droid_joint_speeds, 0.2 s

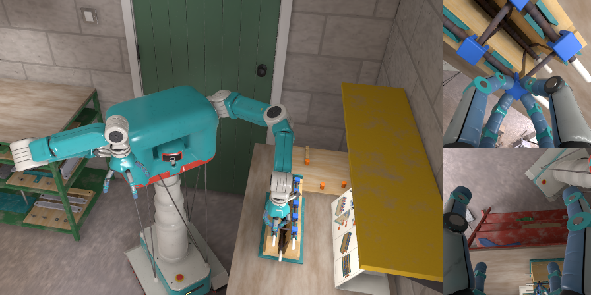R joints 113 83 -69 119 -52 103 157, 323 -266 369, 0 1 -100, 0 100 1, 126, tips 0 -73 123, 72 0 123, 0 72 123, -72 0 123. L joints 104 38 -102 63 -64 76 87, 585 175 156, 0 0 -100, 68 74 0, 17, tips 0 14 123, 15 0 123, 0 -16 123, -15 0 123. Torso joints 392. Base. Camera 1306 -509 1287, -66 41 -62, 52 86 1

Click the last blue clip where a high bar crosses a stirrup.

[0.00, 0.00, 0.00, 0.00, 0.00, 0.00, 0.00, 0.12, 0.000, 0.060, 0.000, -0.060, 0.000, 0.000, 0.000, -0.060, 0.000, 0.060, 0.000, 0.000, -0.05, -0.02, -0.01, 0.00, -0.02, -0.05, 0.01, 0.98, 0.000, 0.061, 0.032, 0.090, 0.000, 0.056, 0.000, -0.094, 0.057, -0.094, 0.000, 0.053, 0.000, 0.000, 0.000, 0.00]
